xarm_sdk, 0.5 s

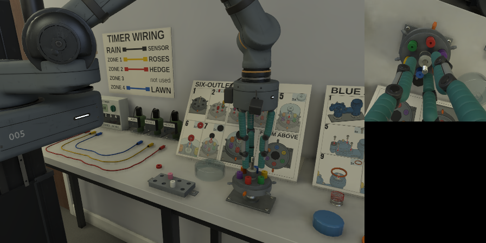R 456 354 113, 0 0 -100, -50 -87 0, 28. Base. Camera 614 -211 388, -52 81 -28, 85 53 -4
arm.set_servo_cartesian([456.1, 354.4, 112.9, -179.9, -0.1, -30.1])
arm.set_gripper_position(188)
base.move(0.0, 0.0, 0.0)

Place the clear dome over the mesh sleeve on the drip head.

arm.set_servo_cartesian([394.7, 385.2, 113.1, -179.7, -0.1, -29.8])
arm.set_gripper_position(579)
